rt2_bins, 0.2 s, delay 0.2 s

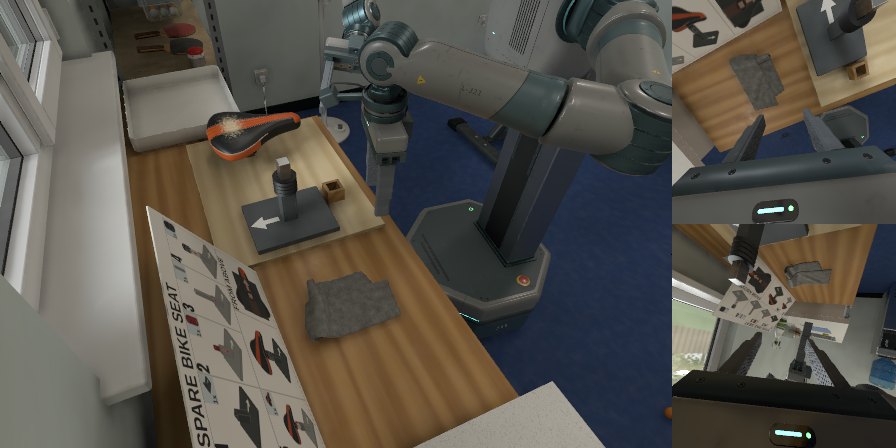R 623 200 298, 39 85 -34, -92 38 -11, 81. L 620 391 234, 0 0 -100, -14 -99 0, 71. Base. Camera 847 925 747, -19 -67 -72, -96 27 0

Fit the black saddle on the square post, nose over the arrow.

0 141 100 89 92 128 95 110 128 128 128 128 128 128 113 128 128 128
